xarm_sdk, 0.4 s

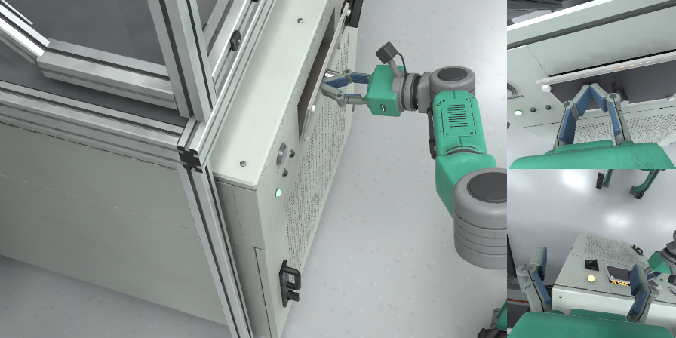R 525 -206 929, 0 0 -100, 0 100 0, 116. L 675 69 753, 97 0 -25, 0 -100 0, 0. Camera 467 840 1865, 22 -45 -87, -95 -31 -8
right.set_servo_cartesian([524.5, -206.3, 928.9, -180.0, -0.1, -180.0])
right.set_gripper_position(850)
left.set_servo_cartesian([674.9, 69.3, 752.8, -179.7, -75.5, -0.3])
left.set_gripper_position(0)

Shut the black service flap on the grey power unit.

right.set_servo_cartesian([524.5, -206.3, 929.0, -180.0, -0.1, -180.0])
left.set_servo_cartesian([687.3, 68.9, 753.4, -179.6, -75.1, -0.9])
